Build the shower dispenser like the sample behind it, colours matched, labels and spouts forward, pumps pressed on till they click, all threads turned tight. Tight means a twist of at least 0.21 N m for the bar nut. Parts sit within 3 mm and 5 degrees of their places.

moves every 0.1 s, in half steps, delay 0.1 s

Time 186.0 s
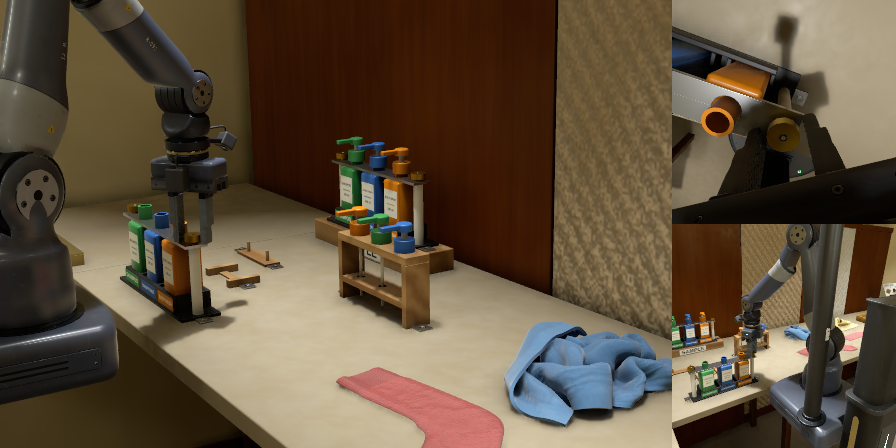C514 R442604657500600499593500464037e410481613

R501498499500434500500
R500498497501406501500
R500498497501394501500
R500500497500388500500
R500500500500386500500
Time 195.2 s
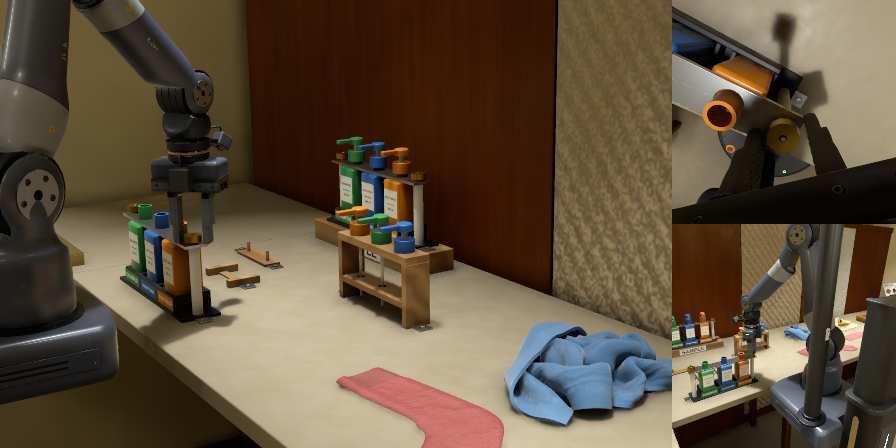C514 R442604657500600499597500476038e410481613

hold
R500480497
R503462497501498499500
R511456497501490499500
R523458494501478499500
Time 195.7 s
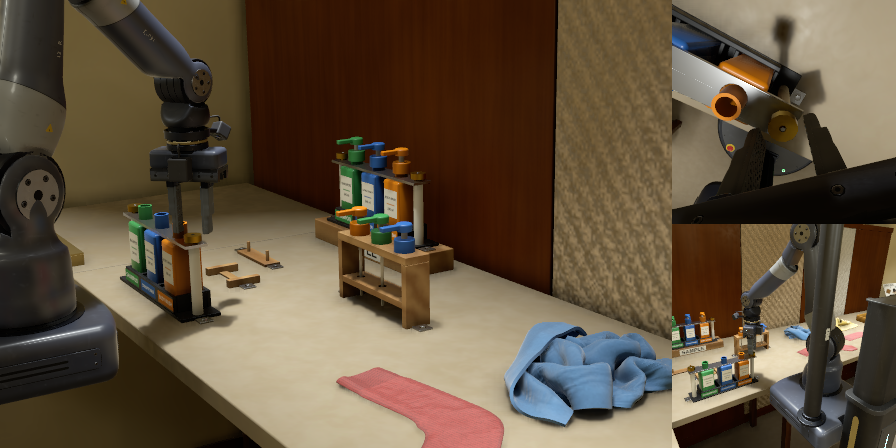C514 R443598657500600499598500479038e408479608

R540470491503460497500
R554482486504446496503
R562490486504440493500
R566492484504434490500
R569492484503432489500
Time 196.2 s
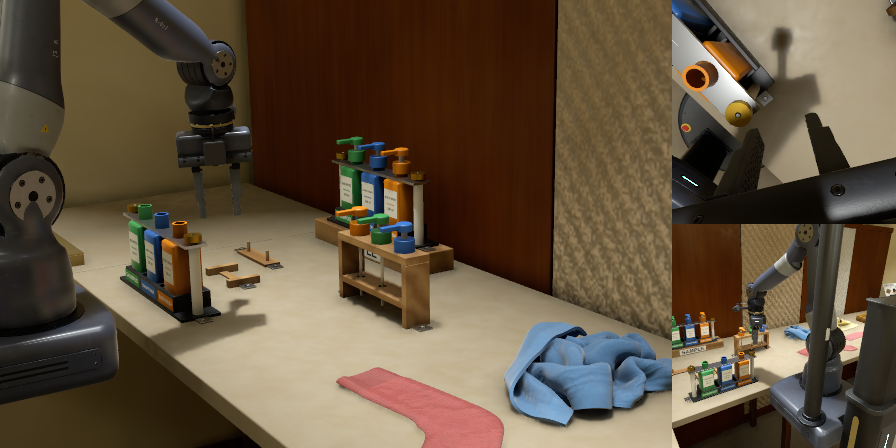C514 R457592653504600504596495528041e409479605

R568492483501432490500
R566494484501432490500
R569494484501432487503
R568492483500432486500
R566492484500432486500
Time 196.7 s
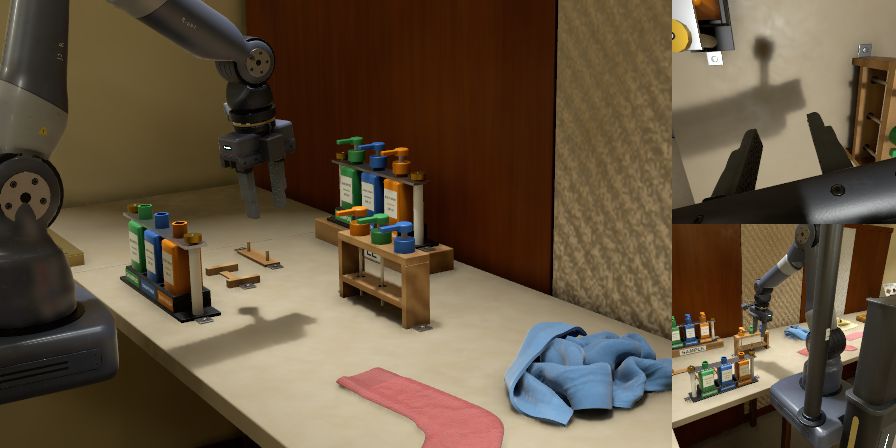C514 R476591649510599510560486579044e416480605

R566492484499432484500
R566494484497434486500
R566494484496434484500
R566492484497434483504
R568492483496432482500
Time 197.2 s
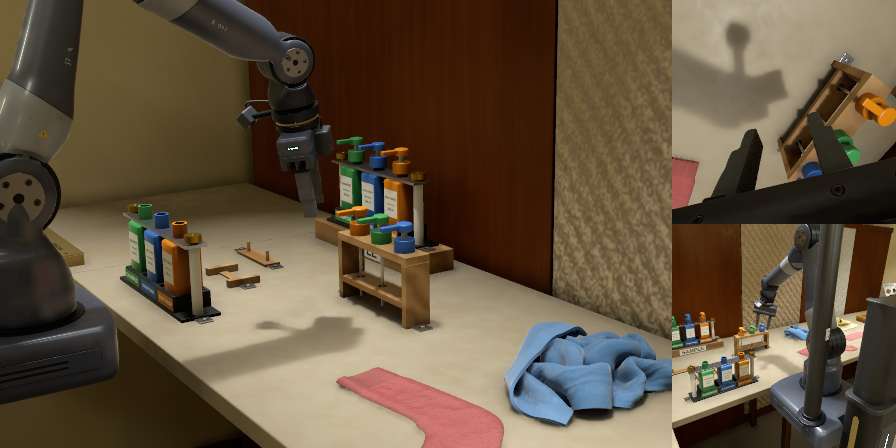C514 R494589645515598516500484599045e424483605

R566492484494434480504
R568492485494434480500
R565492486494436480500
R561494484493440482500
R554494486493448482500
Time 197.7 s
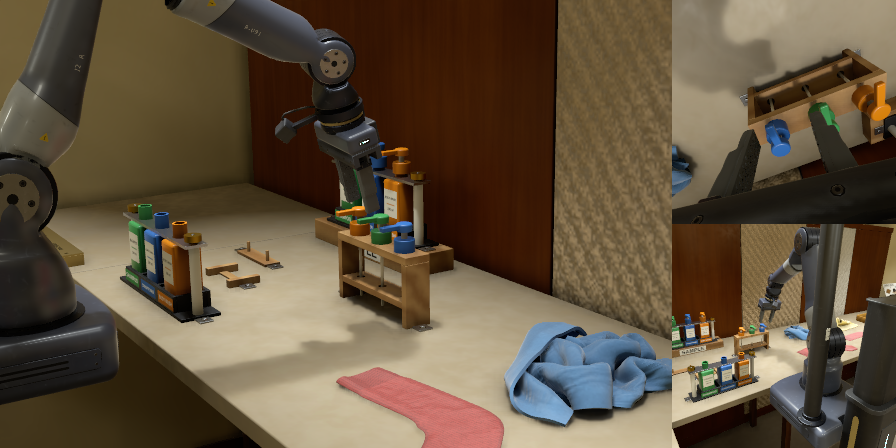C514 R512587642520596522443494582049e433486604

R538494490494462486500
R525494494497474492500
R511498497499488496500
hold
hold
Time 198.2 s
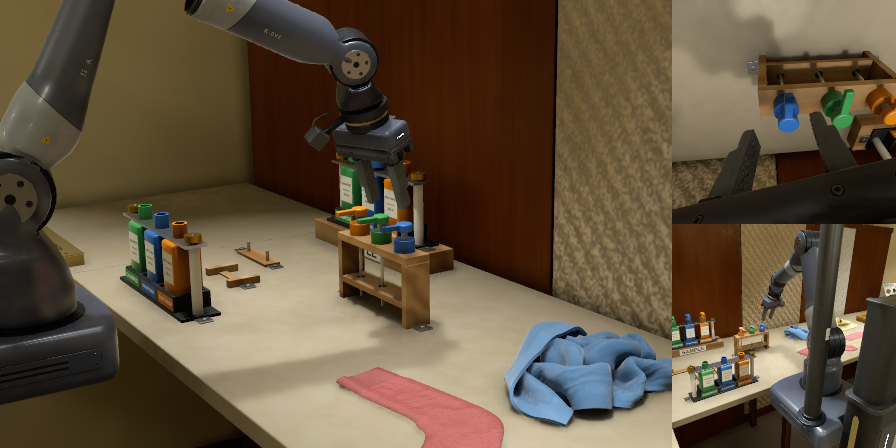C514 R518587640522595523427500568049e436488603

hold
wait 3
R496498499
hold
hold
hold
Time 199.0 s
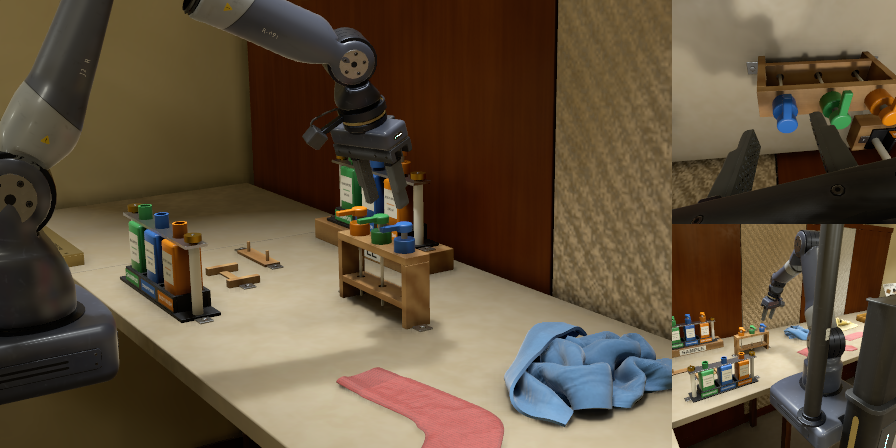C514 R517586640522595523427500568049e436488603

R506512506
R511528511
R518544515
R521554518
R520556520
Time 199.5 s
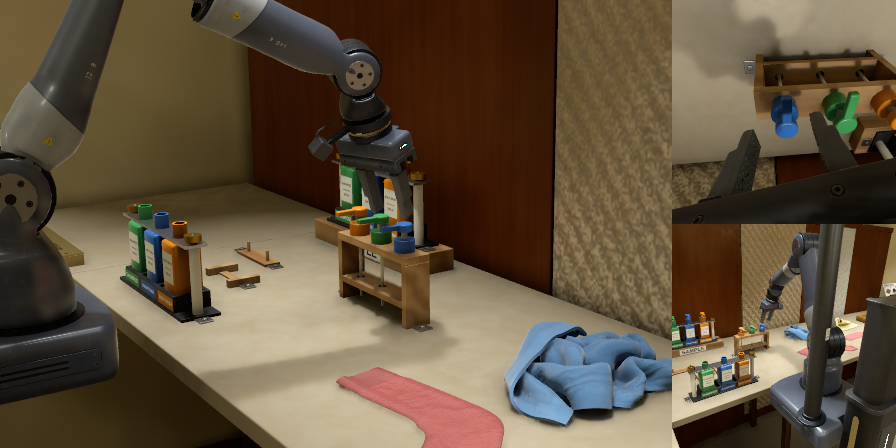C514 R521594643522595523427500568049e442492606

R514550517
R510540513
R507528507
R503514503
R500504500
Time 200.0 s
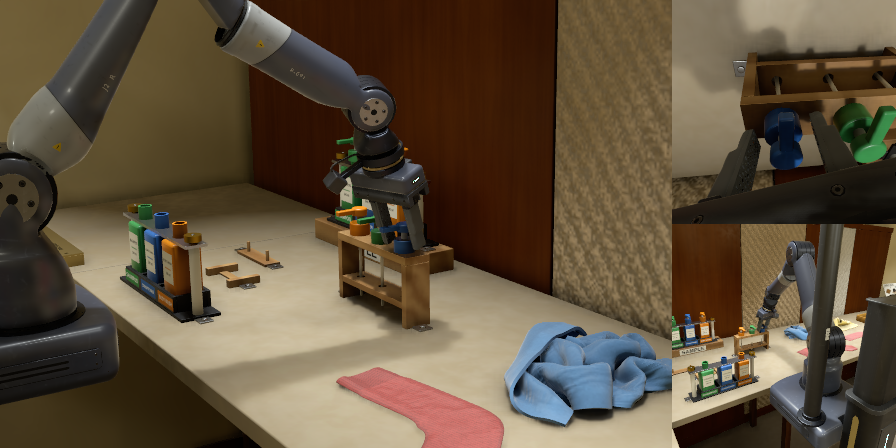C514 R524605647522595523427500568049e449497610

hold
hold
R499498499500500500460
R499498499500500500460
R499498499500500500460
R499498499500500500464
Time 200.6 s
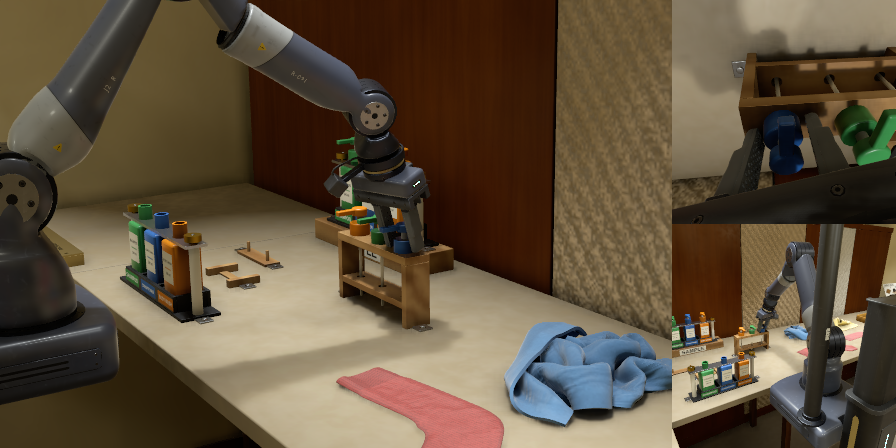C514 R524605647522595523427500568033e449498610

hold
hold
R499488499
R499470499
R499446499
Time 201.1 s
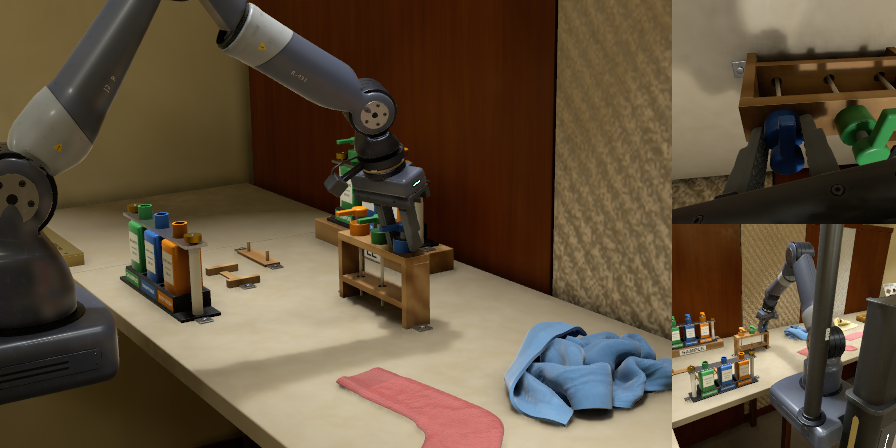C514 R524603647522595523427500568032e448496609

R499424499
R499412499
R500408497
R496410499
R489416503
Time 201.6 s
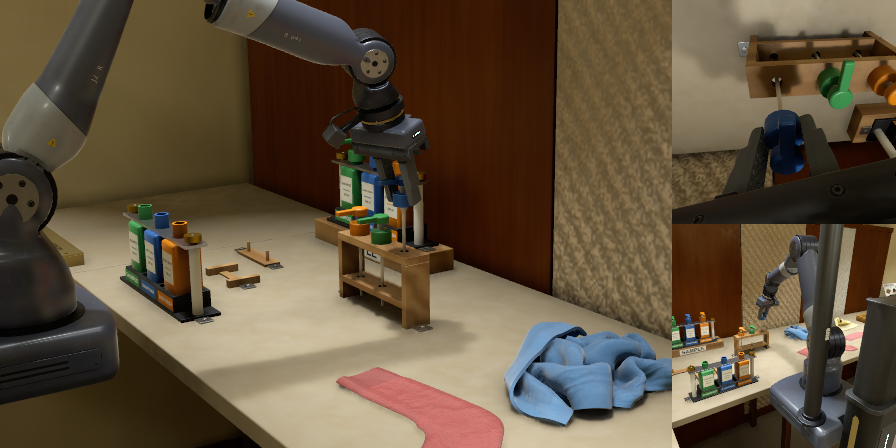C514 R524582647522595523427501568032e439490606

R468422513
R434426524
R407444534
R388462542
R383480544
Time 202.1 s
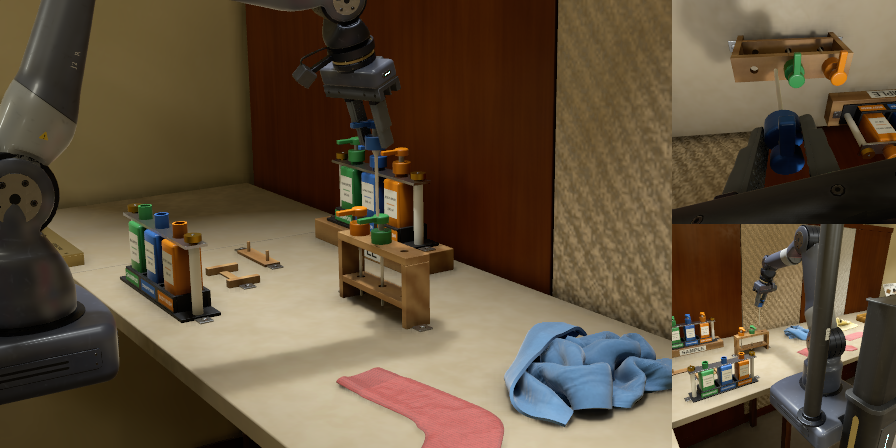C514 R509564653523595523427501568032e421481604

R379490546
R380496544
R380500544
R380500547
R381500546
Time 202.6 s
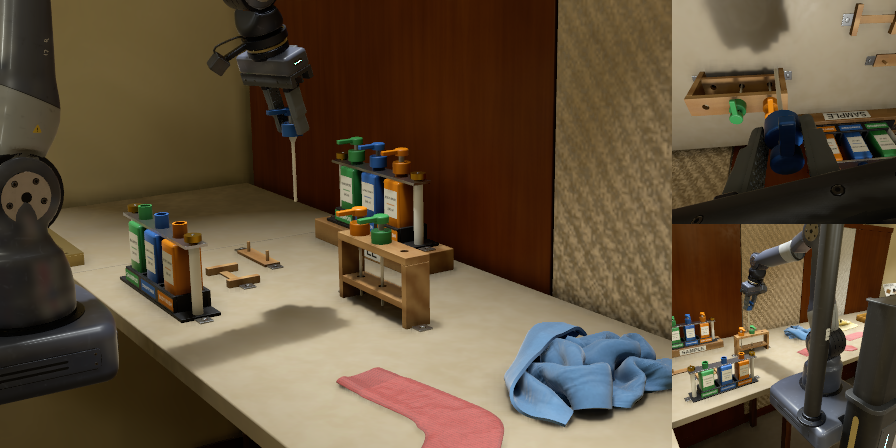C514 R476562665523595523427501568032e403477598

R381500546
R381500546
R380500547
R379500546
R390504543
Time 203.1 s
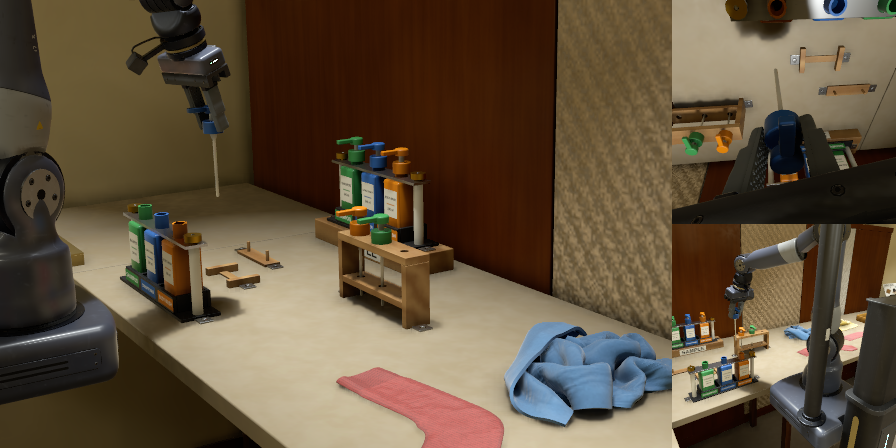C514 R444562678523594523427502568032e395476594

R407510537
R435518526
R468524513
R490522504
R497510500
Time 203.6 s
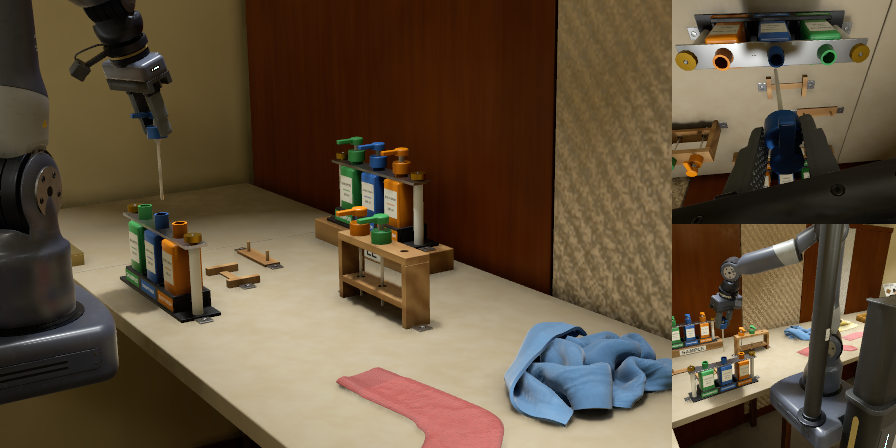C514 R426567685523595523427501568032e395476597

hold
hold
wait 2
R501500499
R504500499
hold
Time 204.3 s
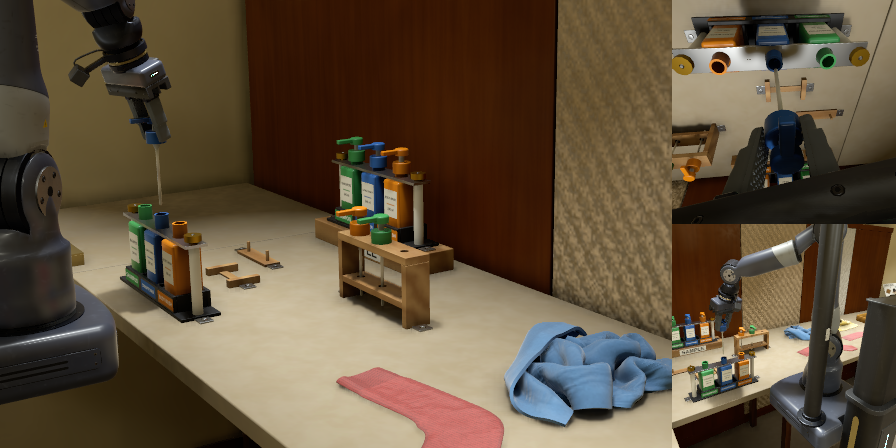C514 R426567685523595523427501568032e395476597

R501498499500502500500
hold
hold
R500514497
R500530497
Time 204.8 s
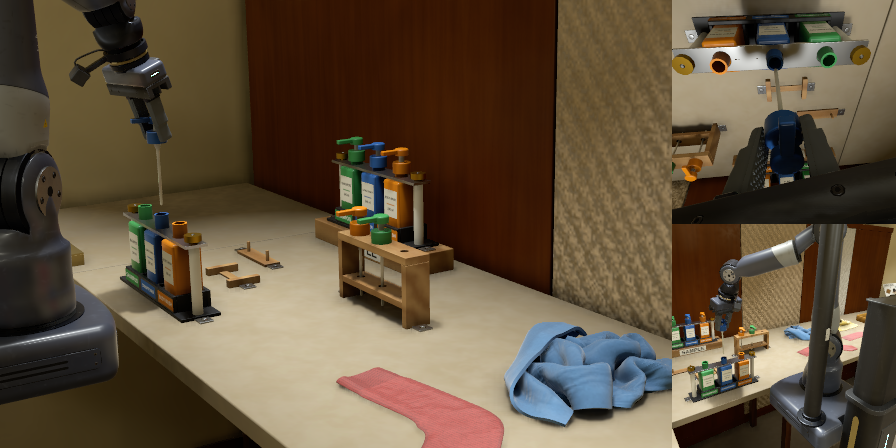C514 R426568685523595523428501569032e395477597

R500544497
R500550497
R500554500
R500556500
R500556497
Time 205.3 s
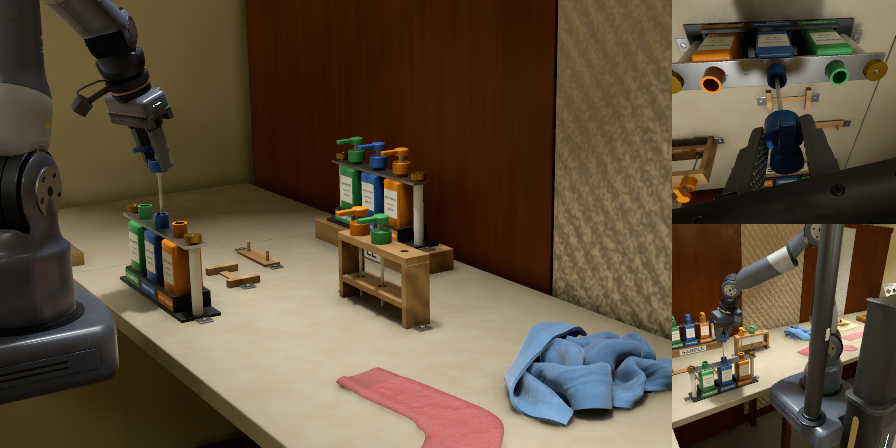C514 R426582685523595523428501569032e397478605

R500552497
R500542497
R500530497
R500514497
hold
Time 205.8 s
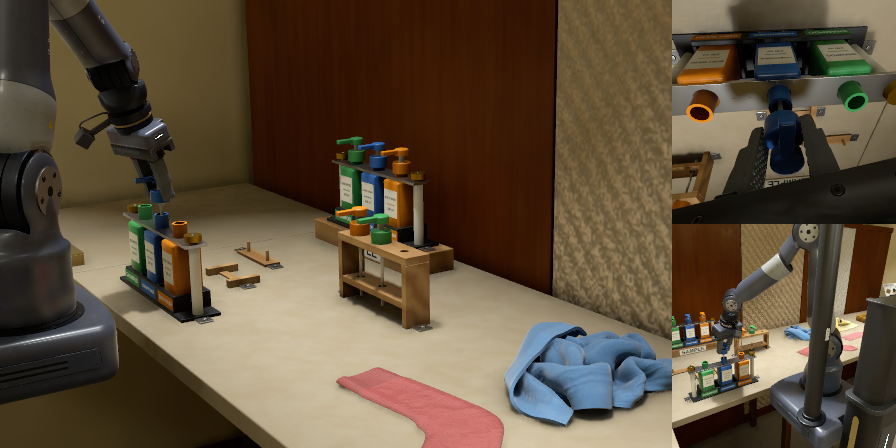C514 R426592685523595523427501569032e399479611

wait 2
R500504500
R500508500
R500510497
R500510497
R501510499
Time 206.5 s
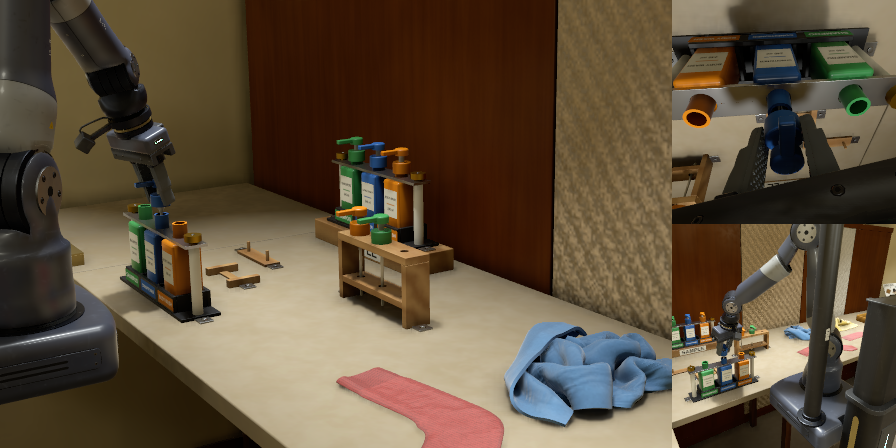C514 R426594685523595523428501569032e399479613

R501510499
R500510497
R500512497
R500512497
R501510499
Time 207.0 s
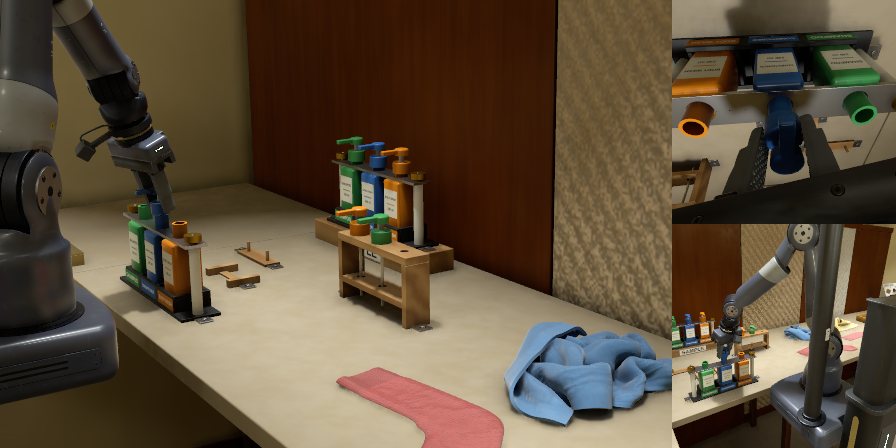C514 R426597685523595523427501569032e400480616

R501510499
R501510499
R501510499
R500510500
R499510499
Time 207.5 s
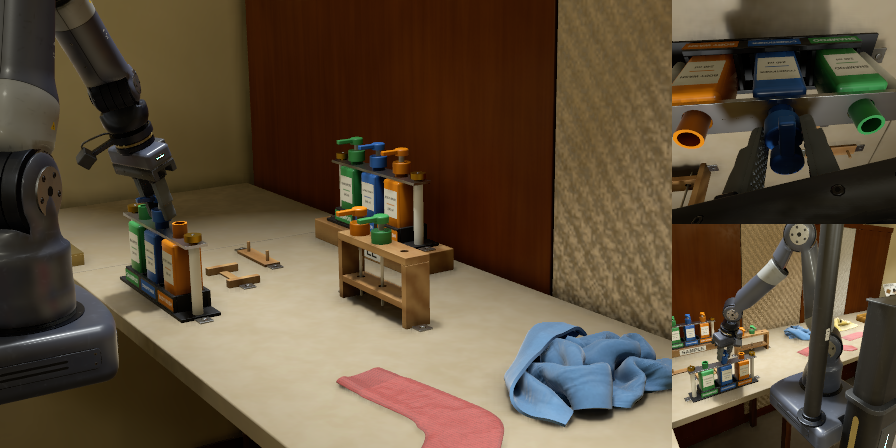C514 R426600685523595523427501569032e400481618

R500506497
R500500497
hold
hold
hold
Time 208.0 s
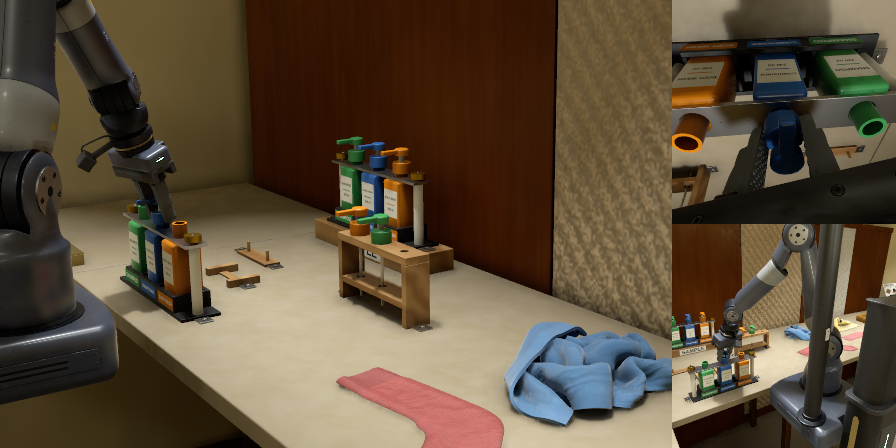C514 R426601685523595523427501569032e400481618

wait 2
R500502497
R500506497
R500508497
R500512497
R500516497
R500518497
R500520497
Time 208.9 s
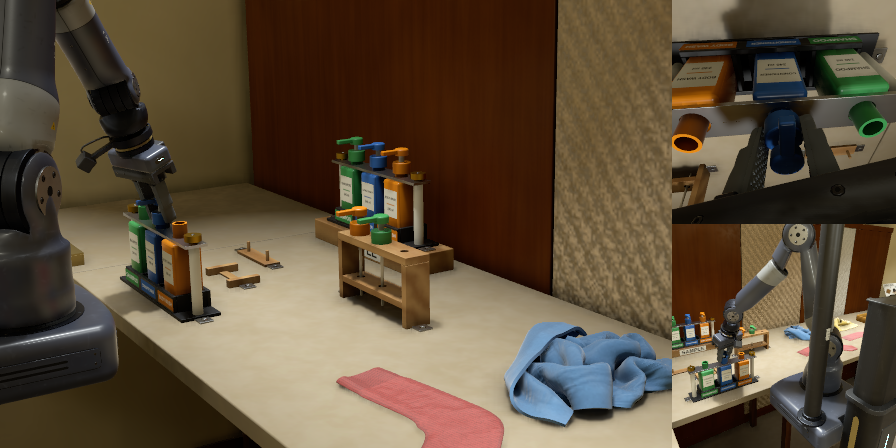C514 R426601685524594524427501569032e400481619

R500522497
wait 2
R500516497
R500510497
R500506497
R500500497
R500498497
R500496497
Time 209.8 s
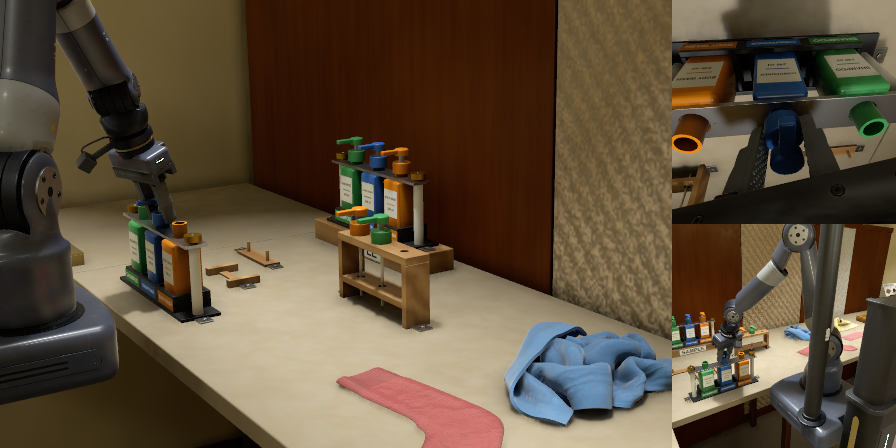C514 R426601685523594523427501569032e400481618

hold
hold
R500498497
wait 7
R500498497500500500517
hold
hold
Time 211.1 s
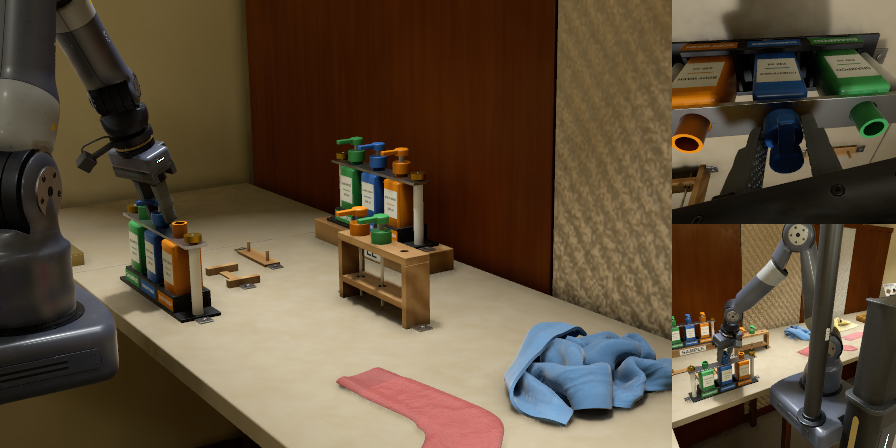C514 R426601685523594523427501569047e400481618

R501500499
R501496499
R497478494
R493456493
R490434490
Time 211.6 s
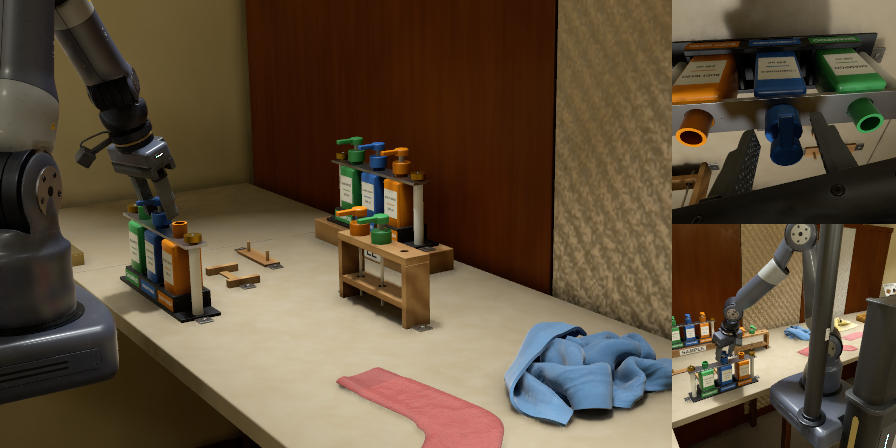C514 R425594684523594523427501569049e399480614

R491422489
R497428486
R508444486
R538464484
R571482483
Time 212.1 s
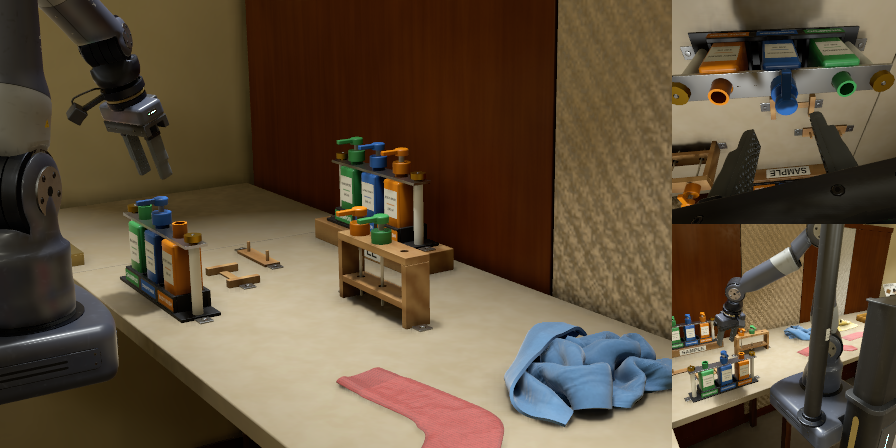C514 R427580681523594523427501569049e396477600

R600498478
R617508475
R626512475
R627514474
R629514475
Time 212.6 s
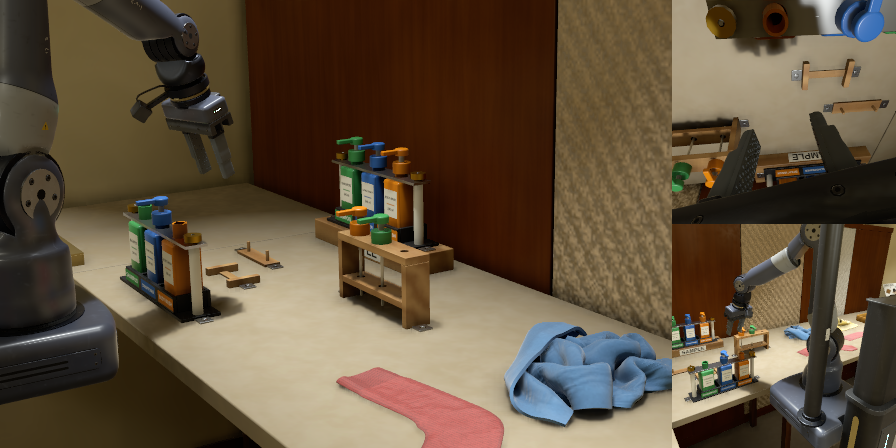C514 R457582675522595523427500569049e404478605

R624514477
R626514475
R623512475
R614512478
R597512481
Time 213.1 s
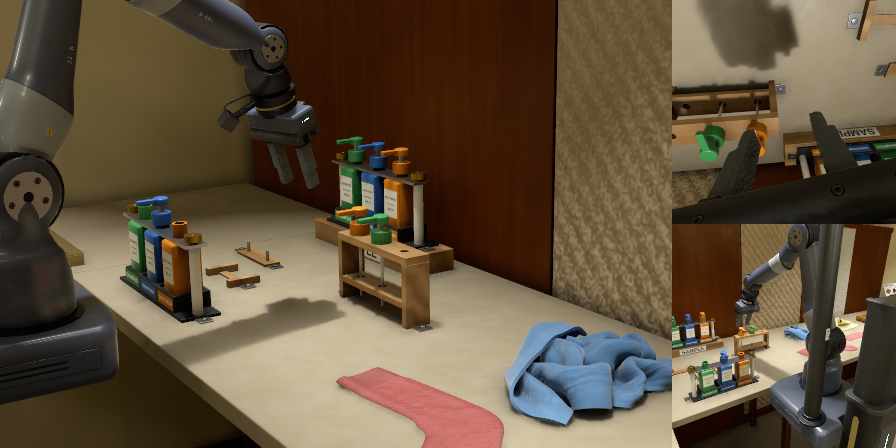C514 R490585669522595523427500569049e422483612

R568508485
R544504490
R520500494
hold
hold
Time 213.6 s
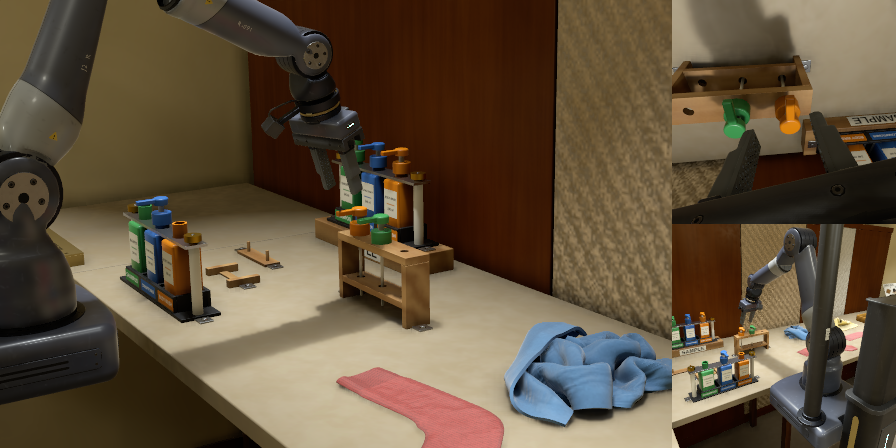C514 R501586667522595523427500569049e429486613

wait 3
R497498500
hold
hold
R499502499
R504514504
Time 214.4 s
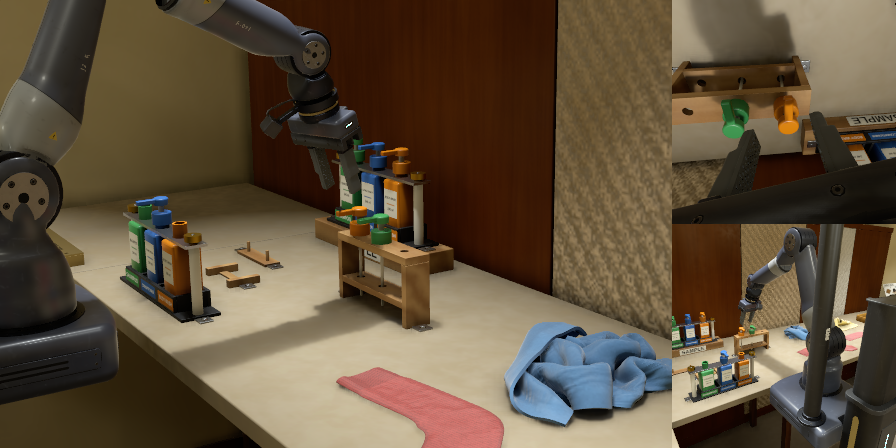C514 R501586668523595523427501569049e428486613

R511528511
R520542520
R523552523
R521556521
R517550517
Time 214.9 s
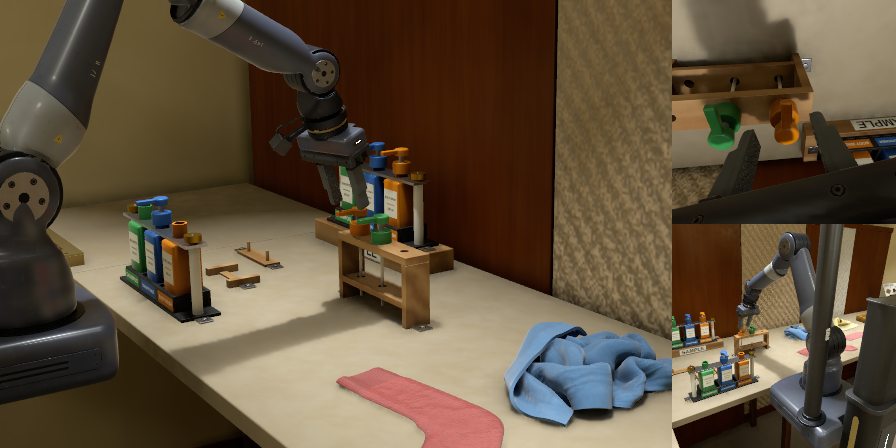C514 R505597672522595523427501569049e437493620

R511538511
R507530507
R503514503
hold
hold
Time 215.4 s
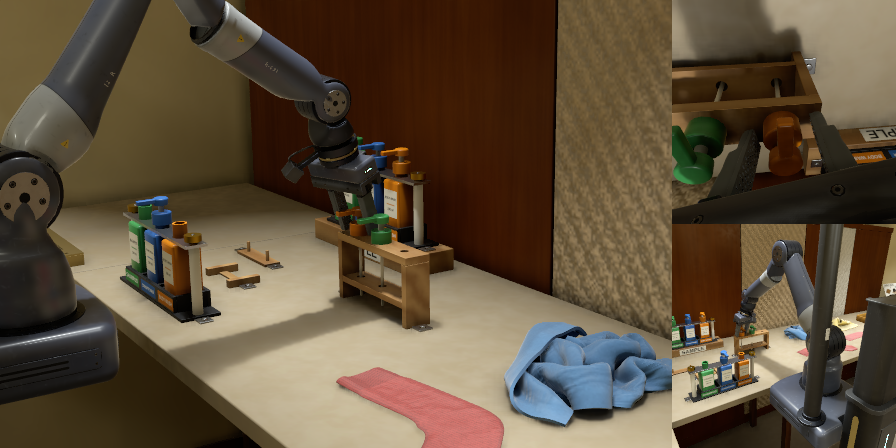C514 R507605675523595523427501569049e441497623

hold
R500500497500498500460
R500500497500498500460
R499498499500500500460
R499498499500500500464
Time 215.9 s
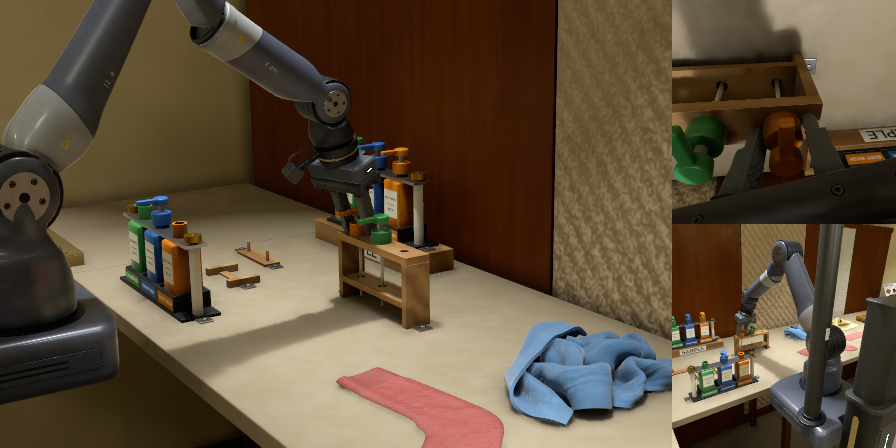C514 R507605675522595523427501568032e441497623

hold
hold
R499496499
R499480499
R499460499
R499436499
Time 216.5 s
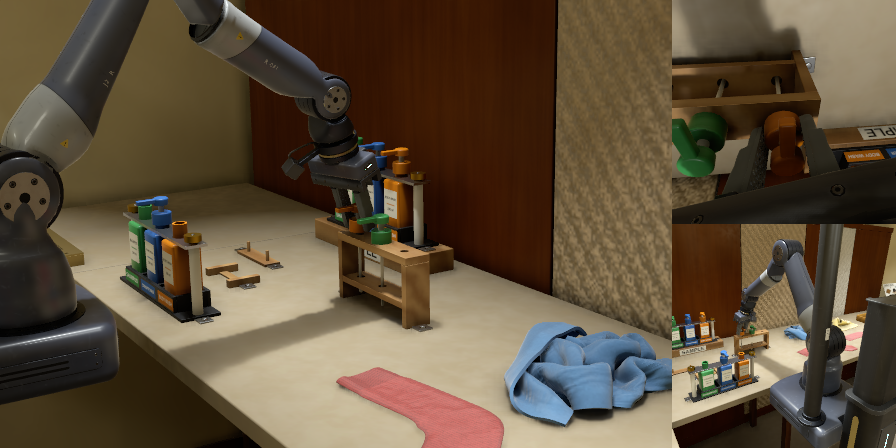C514 R507601675522595523427501568032e439495622

R499420499
R499410499
R499410499
R497420497
R489432497
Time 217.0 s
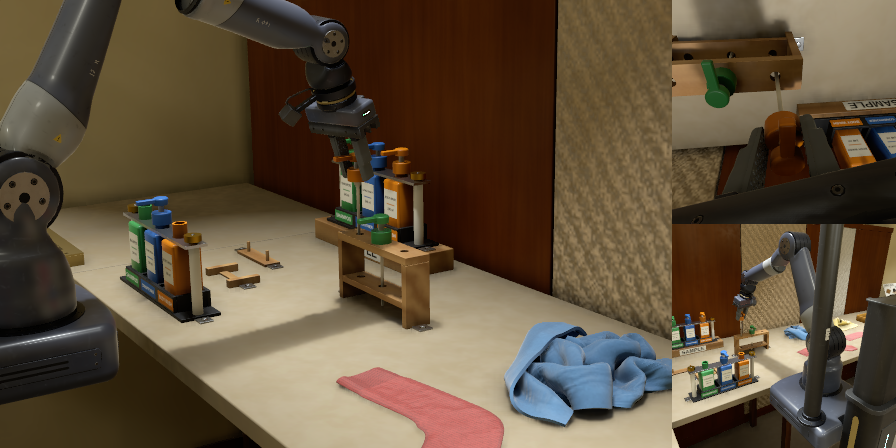C514 R507579675522595523427501568032e431489616

R462446496
R431460493
R401470489
R384478486
R378482487
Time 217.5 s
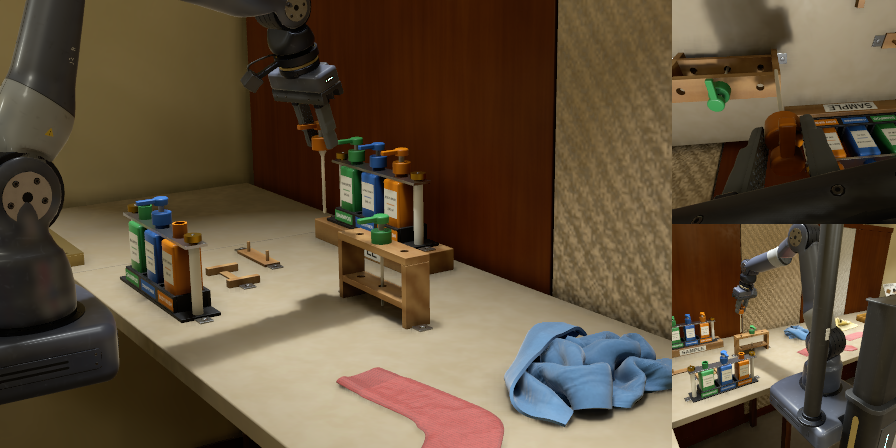C514 R487569673523595523427501568032e415481608

R377484488
R374484488
R374484488
R377484488
R380486488
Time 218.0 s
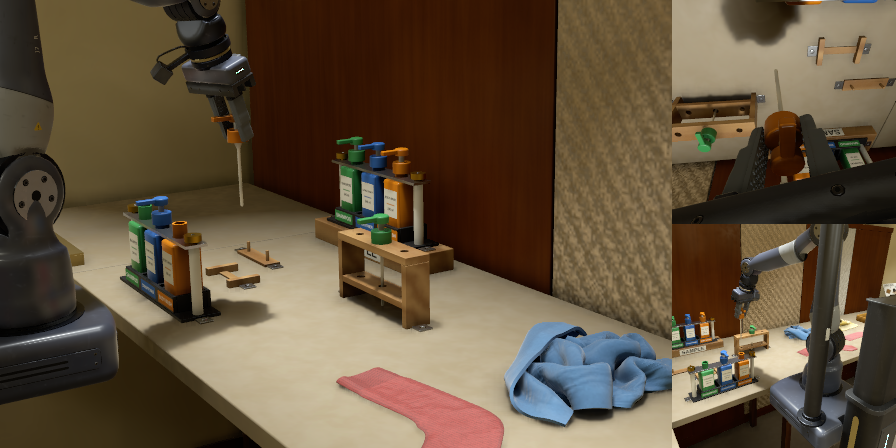C514 R454565670523594523427501568032e396476593

R397494491
R421504492
R452516495
R479520499
R494516500
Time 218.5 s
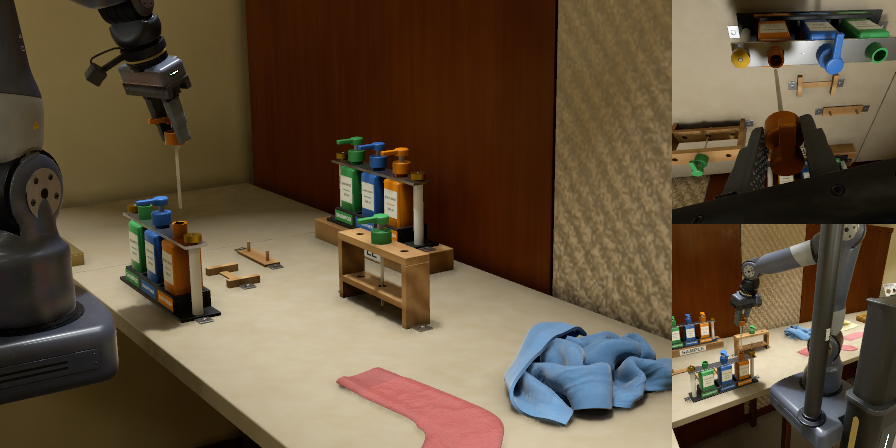C514 R436567668523595523427501568032e391476584

hold
hold
R501498499
hold
hold
R503500500
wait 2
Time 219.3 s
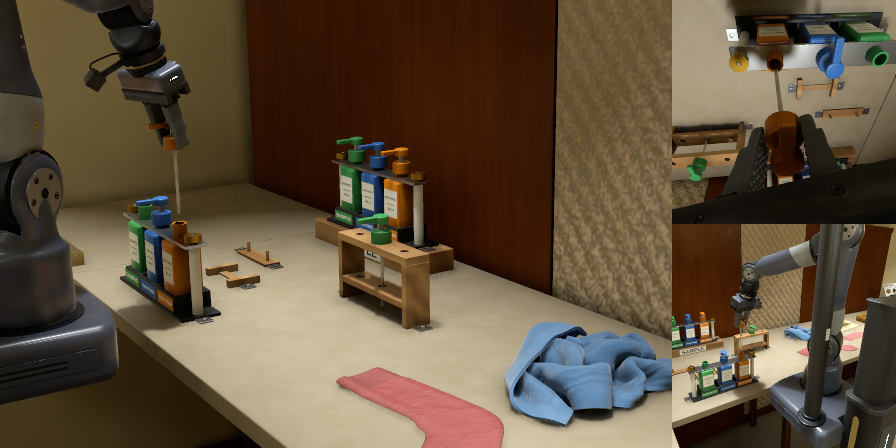C514 R436567668523595523427501568032e391476585

R501498499
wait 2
R501514499
R500530497
R500544497
R500550497
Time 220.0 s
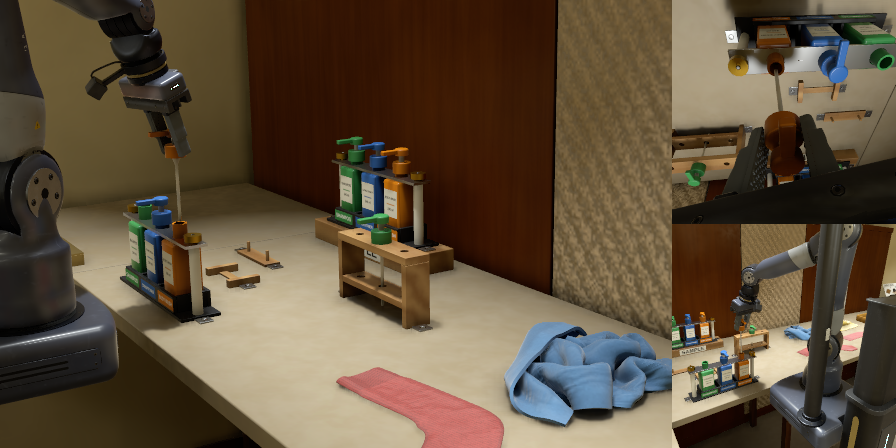C514 R436573668523595523427501568032e393476587

R501554499
R501556499
R499558499
R499554499
R500542497
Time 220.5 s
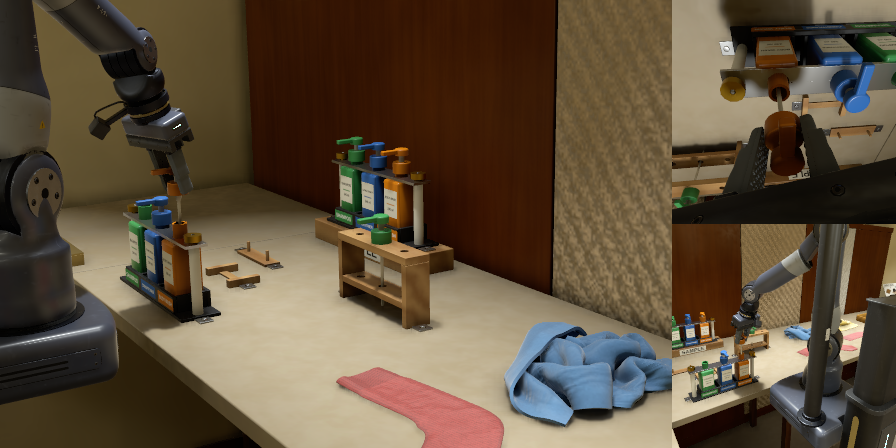C514 R436588668523595523427501568032e397477597

R500530497
R500514497
hold
hold
R500500500
R500504500
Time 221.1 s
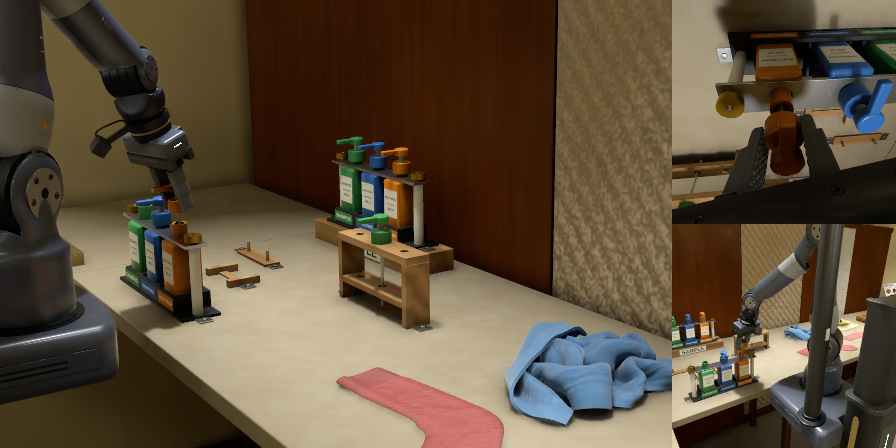C514 R436592668523595523427501568032e398477600

R501508499
R501510499
R500510500
R500510500
R500512497
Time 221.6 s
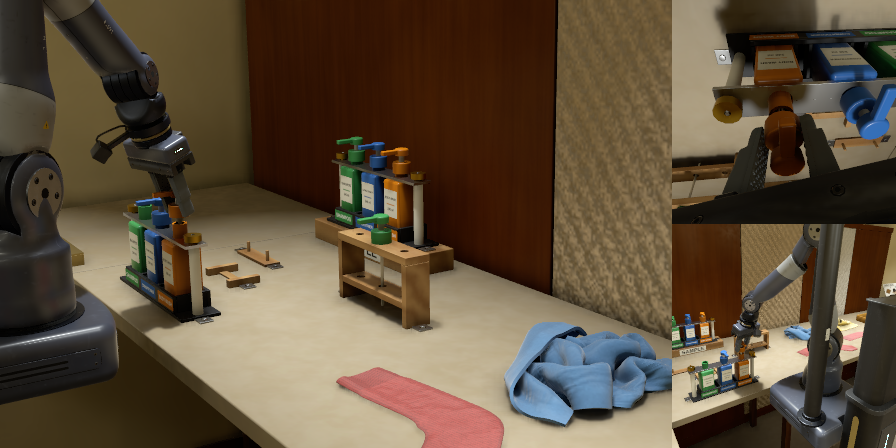C514 R436595668523595523427501568032e399477603

R500512497
R500510500
R500510500
R501510499
R501510499
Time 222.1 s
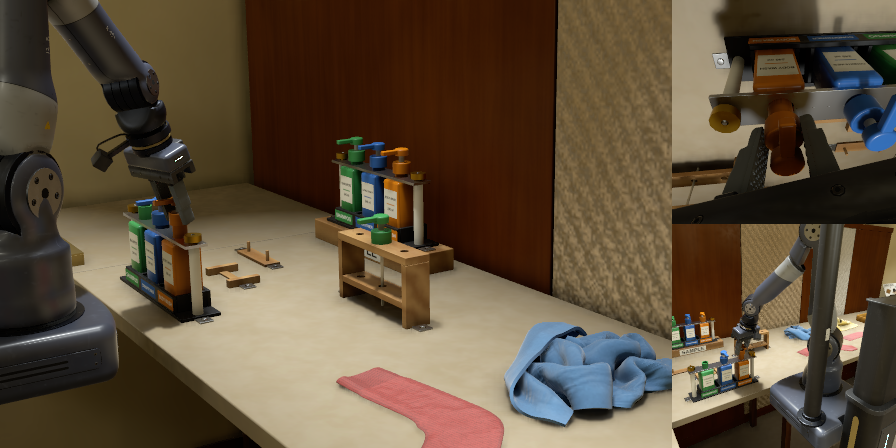C514 R436598668523595523427501568032e401478605

R501510499
R500510497
R500510497
R500510500
R500508500
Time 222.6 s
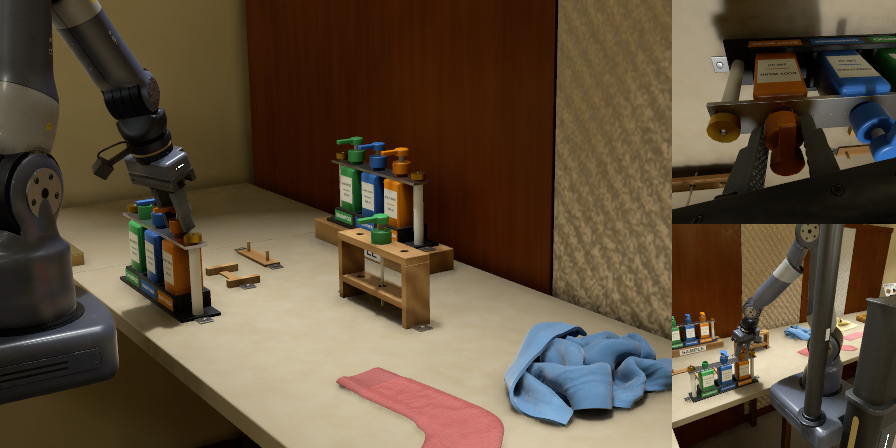C514 R436601669523595523427501568032e402478608

R500500497
hold
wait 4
R500502500
R500506500
R501510499
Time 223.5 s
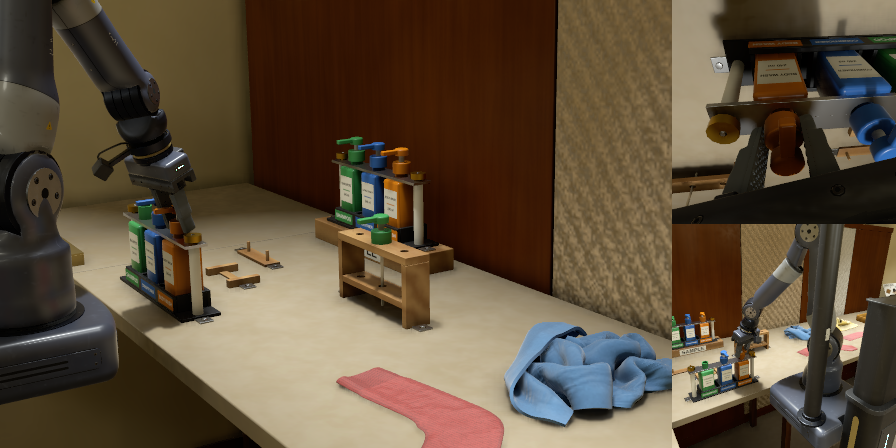C514 R436601668523595523427501568032e402478608

R501512499
R501516499
R501518499
R500522497
R500524497
